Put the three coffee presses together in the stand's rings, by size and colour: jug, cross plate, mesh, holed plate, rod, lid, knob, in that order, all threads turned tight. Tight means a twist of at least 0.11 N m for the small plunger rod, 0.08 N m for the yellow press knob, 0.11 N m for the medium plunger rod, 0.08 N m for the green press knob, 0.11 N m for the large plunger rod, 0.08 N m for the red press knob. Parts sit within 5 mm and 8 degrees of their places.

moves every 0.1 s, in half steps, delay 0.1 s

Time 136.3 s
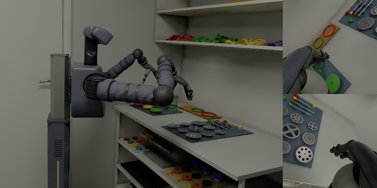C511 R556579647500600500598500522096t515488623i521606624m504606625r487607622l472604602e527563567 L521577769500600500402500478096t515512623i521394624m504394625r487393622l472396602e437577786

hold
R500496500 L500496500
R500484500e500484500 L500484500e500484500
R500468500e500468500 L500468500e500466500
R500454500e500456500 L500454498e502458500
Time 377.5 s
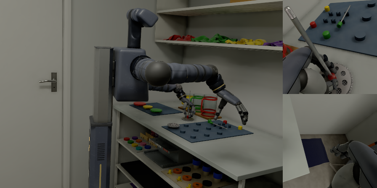C511 R600583558500600500596500471096t515488623i521606624m504606625r487607622l472604602e517532510 L591636770490594467404500529010t516466623i524441625m506440624r490458556l478458552e500580771

L494500501500434502500t500503500i500496500m500496501
L494498501500424500500t500508500i500492500m500492500r500500503l501501502
L498498499500428498500t499508501i500491500m500494501r500501504l501501504e444486513
L499500494500430500500i500494501m500495501r500499505l501501503e457518494
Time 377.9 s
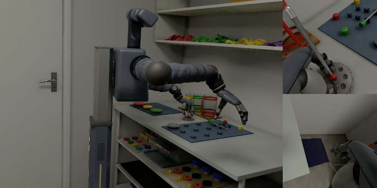C511 R600582558500600500596500471096t515488623i521606624m504606625r487607622l472604602e517532510 L591636770505594467401500484022t516471623i524435625m506434625r490459558l478460553e488577774

L501500494498430500500r500501505l501502503e468556469
L500498498500426500500m500499500r500501504l501502503e480574451
L498500500500420500500r500502503
L498500500500412500500r500500502
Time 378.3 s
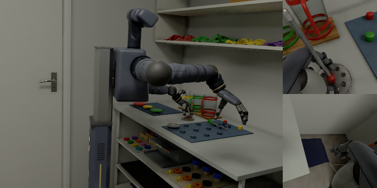C511 R600582558500600500596500471096t515488623i521606624m504606625r487607622l472604602e517532510 L591635769522594474423500436030t515476624i524430626m506431625r490460563l479462557e481586769

L498500499500406500500r500500502l500499501
L499500496500404502500
L499502494500404502500l500499501
L500502492500406502500l500500501e588540421
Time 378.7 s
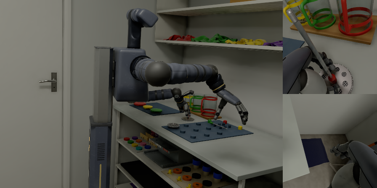C511 R600582558500600500596500471096t515488623i521606624m504606625r487607622l472604602e517532510 L591635770535594493482500402030t515476624i524431626m506431625r490460566l479461558e488602753

L501502494500430502500l500500501
L501502496500468502500
L500502498
L498500500499500502500
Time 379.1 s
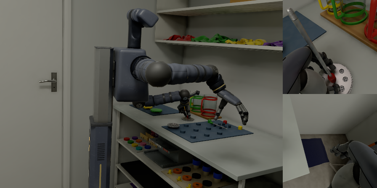C511 R600583558500600500596500471096t515488623i521606624m504606625r487607622l472604602e517532510 L591636769534594508522500402030t515476624i524431626m506431625r490460566l478461559e501608742

hold
Lt500499500i500502500m500501500
Lt500491500i500511500m500509500
Lt500496499i500503499m500502499
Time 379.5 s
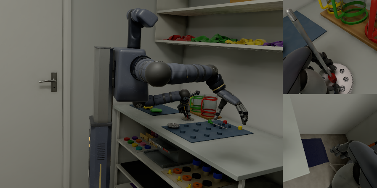C511 R600583558500600500596500471096t515488623i521606624m504606625r487607622l472604602e517532510 L591635769534594507522500402029t515475624i524432626m506431625r490460566l478461559e501608742

L500500500t501487497i499507498m500506498r500499498l500499498
Lt500496500i500505499m500505500r500500501l501500500
Lt499499501i500503501m500503501r500500501
Lt499505501i500498501m500498501
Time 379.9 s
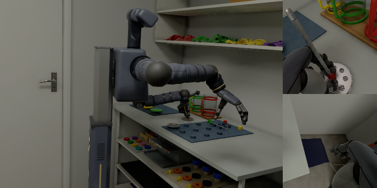C511 R600582558500600500596500471096t515488623i521606624m504606625r487607622l472604602e517532510 L591635769533594507522500402012t516466624i524440625m506438625r490460565l479461559e501608742

Lt501492497i499502499m500502498r500500499l500500499
Lt502478492i498511496m499511495r500500497l500500497
Lt503472489i498515494m499515494
Lt502476490r500500497l501500497
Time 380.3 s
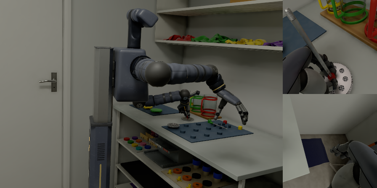C511 R600583558500600500596500471096t515488623i521606624m504606625r487607622l472604602e517532510 L591636769533594507522500402009t516464623i523441625m506440624r490460564l479461558e501608742

L500502500i498512495r500500497
L498506500l501499498
L499506502500524500500i498511496m500512495r500500497l500500498
L499506504500562500500l500500498
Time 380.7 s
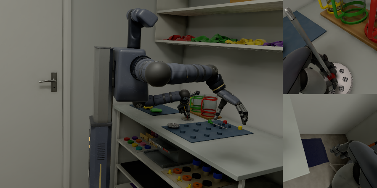C511 R600583558500600500596500471096t515488623i521606624m504606625r487607622l472604602e517532510 L591636769534594507520500402008t516464623i523442624m506440624r490460561l479461555e501608742

L499506506500586500500r500500497l500500498e419464573
L500506508498592500500
L501508506498594500500
L503508503500594500500r500499498l500499499
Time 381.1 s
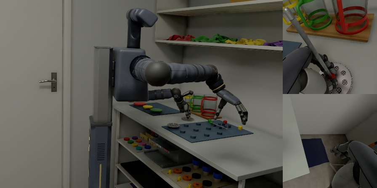C511 R600582558500600500596500471096t515488623i521606624m504606625r487607622l472604602e517532510 L591636770531594486459500409008t516464623i524442625m506440624r491460558l479461553e487601755

L503508503500588500500
L503508503498580500500
L503508503498574500500r499498499l500499499
L503508503498568500500e526454531
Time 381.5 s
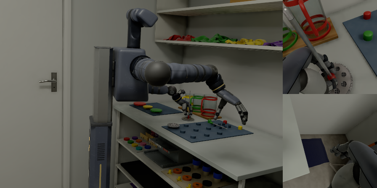C511 R600582558500600500596500471096t515488623i521606624m504606625r487607622l472604602e517532510 L591636770516594470413500451008t516464623i524442624m506440624r491459557l479460552e481586769

L503508503500566500500
L505508503500570500500
L505508503500578500500
L506506501498578500500
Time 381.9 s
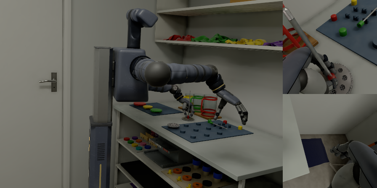C511 R600582558500600500596500471096t515488623i521606624m504606625r487607622l472604602e517532510 L591636770500594466400500500008t517464623i524442625m507440624r490458556l478459551e489580772

L504506499498550500500
hold
hold
hold
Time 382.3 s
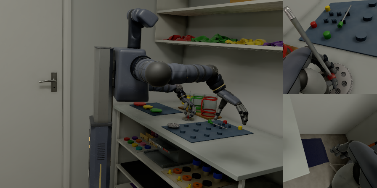C511 R600583558500600500596500471096t515488623i521606624m504606625r487607622l472604602e517532510 L592636770490594467404500530008t516464623i524442625m507440624r490458556l478459551e501581770

L498504499t500483493i498508497m499509496
L498502499t500495498i500502499m500503499
L498500500t500501500i500499500m500499500
L498500500500494500500t501502500i500498500m500498500
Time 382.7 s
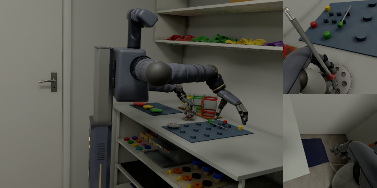C511 R600583558500600500596500471096t515488623i521606624m504606625r487607622l472604602e517532510 L592636770490594467404500530009t516465623i524441625m506440625r490458556l478459551e501581770

L498500500500464500500t500503500i500497500m500497500
L497502503500430502500t500504500i500495500m500496500
L496500501500420500500t499508500i500492500m500493500r500502503l501502502e424492516
L497498497500424498500t499507501r500502506l500502505e440512498
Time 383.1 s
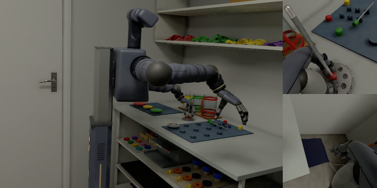C511 R600583558500600500596500471096t515488623i521606624m504606625r487607622l472604602e517532510 L592636771501594466400499495017t516468623i524437625m506436625r490458556l478459551e492581772

L499498494498426499500t499506501i500495501m500496501r500501505l500501504e456546471
L501500496498424500500r500500503l500500503e472566453
L500502498500420502500r500500502l501500502
L498500500500414502500r500500502
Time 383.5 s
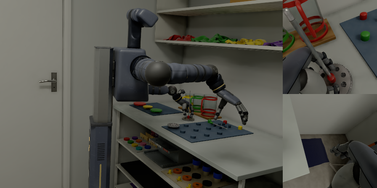C511 R600583558500600500596500471096t515488623i521606624m504606625r487607622l472604602e517532510 L592636770519594471418500443030t515475624i524431626m506430625r490460562l478460556e482588767

L498500499500408500500r500500502l500500502
L497500497502406500500r500500502l500500502
L499500496500406502500r500500502
L501502494500406502500r500500502l501500502
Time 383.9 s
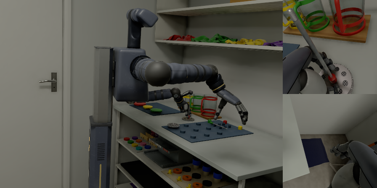C511 R600582558500600500596500471096t515488623i521606624m504606625r487607622l472604602e517532510 L592635770534594490472500404030t515476624i524431626m506430626r490460564l478461558e486603752

L502502491500412502500
L503502493500446502500
L501502496499480502500
L500502500499496502500
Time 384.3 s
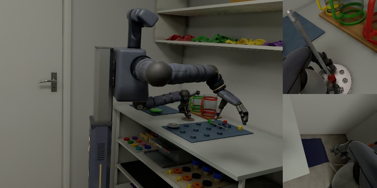C511 R600583558500600500596500471096t515488623i521606624m504606625r487607622l472604602e517532510 L592635770534594508521500402030t515476624i524431626m506430626r490460566l479461560e502610737

hold
L500500498t500496500i500506500m500505500
Lt500488500i500512500m500512500
Lt500493499i499505499m500504499l500500499
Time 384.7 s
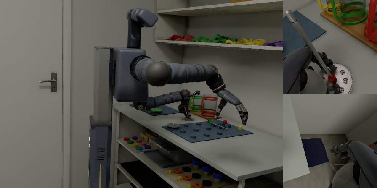C511 R600583558500600500596500471096t515488623i521606624m504606625r487607622l472604602e517532510 L592635770534594507522500403026t515474624i524433626m506433626r490460566l479461560e503610737

Lt500499500i500504499m500503499l500501500
Lt500497500i500503500m500503500l500501500
Lt500498500l500500501
Lt500496500i500503500m500504500l500499500
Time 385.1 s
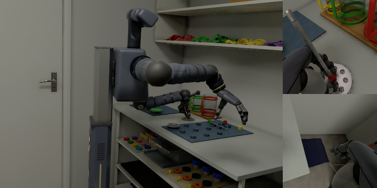C511 R600582558500600500596500471096t515488623i521606624m504606625r487607622l472604602e517532510 L592636769534594507522500402013t515468624i524440626m506439625r490460566l479462560e503610737

Lt501494498i499503498m500503498
Lt502485495i498507497m499507496r500500497l501500498
Lt502477491i498511496m499511495l501500497
L500500500t502480493i499510497m499509496r500500497
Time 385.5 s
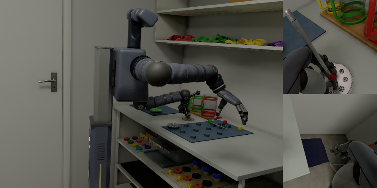C511 R600583558500600500596500471096t515488623i521606624m504606625r487607622l472604602e517532510 L592636770534594507522500402009t515466624i523442625m506441625r490460564l479461559e503610737

L498504500t502480492i499510496m500510495r500500497l501500497
L496506501500506500500t501484494i499507497m500508496r500500497
L497508503500538500500t501485495i498505498l501500498e457492535
L497506507500574500500t501484494i498506498r500500497l500500498e426480567
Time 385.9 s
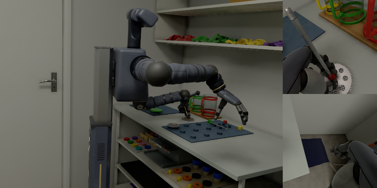C511 R600583558500600500596500471096t515488623i521606624m504606625r487607622l472604602e517532510 L592636769534594506517500401008t516465624i524444625m506441624r490460561l479461555e502610737

L498506509500590500500t501482493i498508497m500509496l500500498
L500506508500594500500t500479492i498509497m500510496r500499497l500500498
L501506506499594502500l500499498
L503506503499594502500
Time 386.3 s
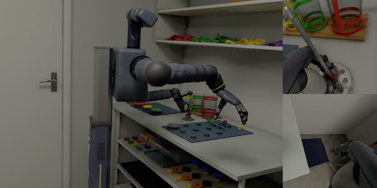C511 R600582558500600500596500471096t515488623i521606624m504606625r487607622l472604602e517532510 L592636770530594484453500412008t517465624i524443625m506441624r490460558l479461553e486603752

L503506503498588500500r500499499
L503506503498582499500
L503506503500578498500t500481493r499499499l500499499
L503506503500574500500i498508497m499510496r499499499e537462526
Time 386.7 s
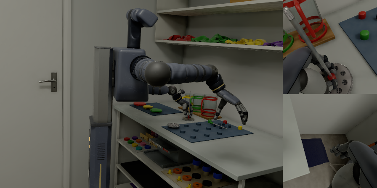C511 R600582558500600500596500471096t515488623i521606624m504606625r487607622l472604602e517532510 L592636770514594469409500458008t516465624i524443625m507441624r490459557l479460552e483588767

L505506503500574500500t499482493m499509496l500499499
L505506503500580500500r500499499
L506506501500582500500t499483493i499507497
L504506499500554500500
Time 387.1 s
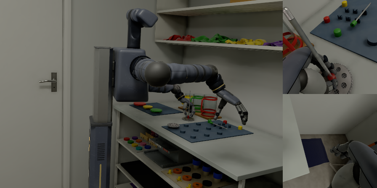C511 R600582558500600500596500471096t515488623i521606624m504606625r487607622l472604602e517532510 L592636770495594466401500514008t516465624i523443625m506441624r490458556l478458551e494583770

hold
L498504500500504500500t499480492i498508497m500509496
Lt499478492i498509497m500510496
Lt500478491m500512495
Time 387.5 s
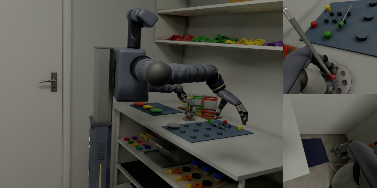C511 R600583558500600500596500471096t515488623i521606624m504606625r487607622l472604602e517532510 L592636770490594468404500530007t515464623i523443625m506441624r490457556l478458551e502583768

Lt500483494i499508497m500509496
Lt500494498i499503499m500503499
L500502498t500501500i500499500m499499500
L498500499t500502500i499498500m499498500
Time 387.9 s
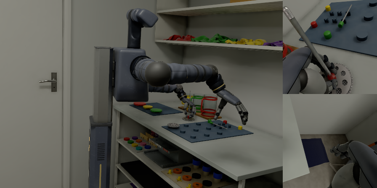C511 R600583558500600500596500471096t515488623i521606624m504606625r487607622l472604602e517532510 L592636770490594468404500530008t515465623i524443625m507440625r490457556l478458551e502583768

L498500500498494500500t500503500i500497500m500496500
L499500502500462500500t500504500i500496500m500496500
L497500503500430502500t500508500i500490500m500492500r500500503l500501504
L494498499500418500500i500491500r500501503l500501503e421500513
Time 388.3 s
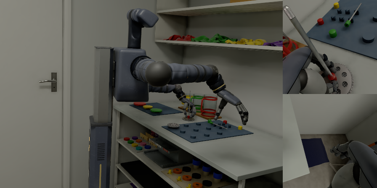C511 R600583558499600500596500471096t515488623i521606624m504606625r487607622l472604602e517532510 L593636771496594467401499511017t515469624i524439625m506436625r490457556l478458551e498583769

L497498495500420498500t500505501m500496501r500502507l501502506e438526488
L499498496498422499500r500501503l500500503e456546469
L500500498498420500500l500500503
L500500498500418500500r500500502l500500502
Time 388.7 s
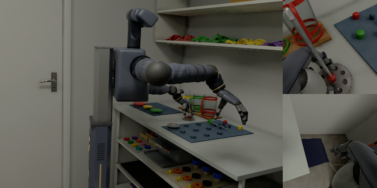C511 R600583558500600500596500471096t515488623i521606624m504606625r487607622l472604602e517532510 L592636770516594469412500453030t515475624i524431625m506431625r490459561l478460556e484588767

L498500499500414500500
L498500499500408502500
L499500496500406502500r500500502l501500501
L501502494500406502500r500500502
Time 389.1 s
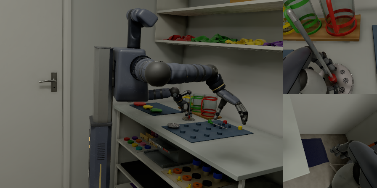C511 R600582558500600500596500471096t515488623i521606624m504606625r487607622l472604602e517532510 L592635770532594485459500409030t515475625i524431625m506431626r490459563l478460558e485601755

L501502494500406502500r500500502
L500502492500418502500l500501501
L501502494500452502500
hold
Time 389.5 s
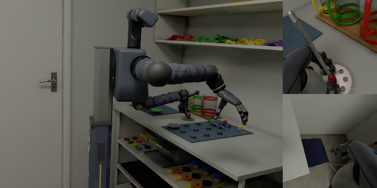C511 R600583558500600500596500471096t515488623i521606624m504606625r487607622l472604602e517532510 L593635770535594507519500402030t515475625i524431625m506431626r490459565l479461559e501610738

hold
hold
Lt500494500i500505500m500506500
Lt500489500i500511500m500511500
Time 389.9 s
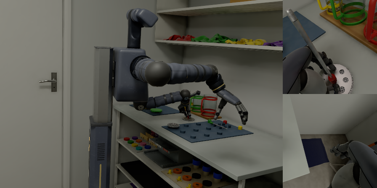C511 R600582558500600500596500471096t515488623i521606624m504606625r487607622l472604602e517532510 L592636770534594508522500402029t515475625i524431625m506431626r490459566l478461560e503610736

Lt500494500i500509501m500505500
Lt501491498i499503499m500504498l501500499
Lt500500499i500503500m500503500l501500500
Lt501491497i499505498m500506498l500500499
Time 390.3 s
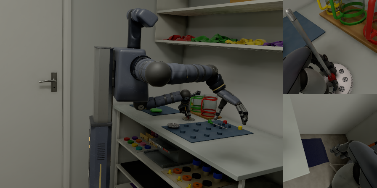C511 R600583558500600500596500471096t515488623i521606624m504606625r487607622l472604602e517532510 L592636770534594508522500402012t515466624i523440625m506439625r490459566l479461559e503610736

Lt501482494i499510497m500511496r500500497l500500498
Lt503473489i498513495m499513493l501500497
Lt502475490i498511496r500500497l501499497
L498504499t501483494i499507498m500509496r500500497l501499497
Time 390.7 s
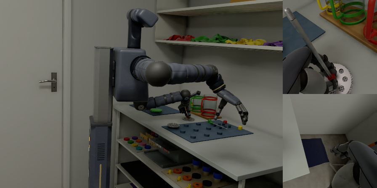C511 R600583558500600500596500471096t515488623i521606624m504606625r487607622l472604602e517532510 L593636770534594508522500402007t516464624i523443625m506441625r490459563l479461557e503610736

L496506501500512500500
L497506503498546500500r500500497l500500498e450492541
L499506504498578500500t500482493i498508497m499510496r500500497l500500498
L499506506500592500500t500481493l500500498
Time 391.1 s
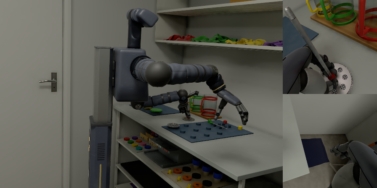C511 R600583558500600500596500471096t515488623i521606624m504606625r487607622l472604602e517532510 L592636770534594500500500400008t517464624i524443625m507441625r490459560l479460554e498609739

L499506506500594500500r500499497l500499498e430450585
L501506504500594502500
L503508503498592500500l500499499
L503508503498586500500r499499499l500499499
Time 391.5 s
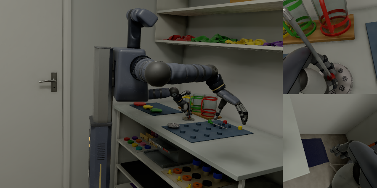C511 R600583558500600500596500471096t515488623i521606624m504606625r487607622l472604602e517532510 L592636770526594479435500424007t517464624i523443625m505441625r490459557l479459552e484599757

L503506503498580500500
L503506503498578500500
L503506503500576500500
L505506503500576500500t498481493r500499499
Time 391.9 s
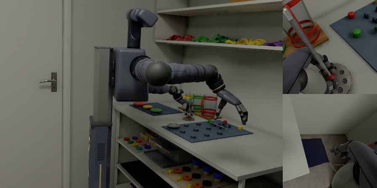C511 R600583558500600500596500471096t515488623i521606624m504606625r487607622l472604602e517532510 L592636770508594467404499473007t517464624i523443625m505441625r490458556l478459551e485586769

L505506503500582500500
L506506501498578499500
L504506499498546499500
hold
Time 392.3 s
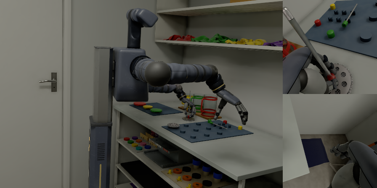C511 R600583558500600500596500471096t515488623i521606624m504606625r487607622l472604602e517532510 L593636771491594467404500527007t517464624i523443625m505441625r490457556l478459551e500584768

hold
L498504499t498484494i499507498m500508497
L498502499t499493498i500503499m500504499
Lt500501500i500499500m500501500
